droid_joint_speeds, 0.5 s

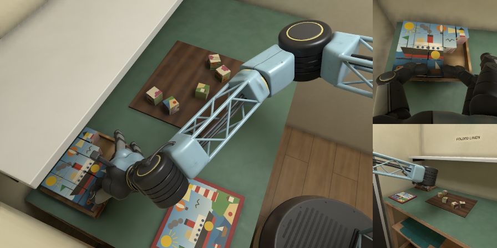R joints 19 108 82 100 -154 78 169, 816 355 56, 71 8 -70, 16 -98 6, 32, tips 0 -28 157, 30 111 168, 0 27 161, -30 111 167. Torso joints 616. Camera 482 459 738, 29 -45 -84, -83 -56 1

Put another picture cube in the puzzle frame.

[0.04, -0.05, 0.03, 0.05, 0.06, 0.03, -0.01, 0.74, 0.000, -0.006, 0.001, 0.000, 0.003, -0.002, 0.000, 0.007, 0.000, 0.000, 0.004, -0.003, 0.000]
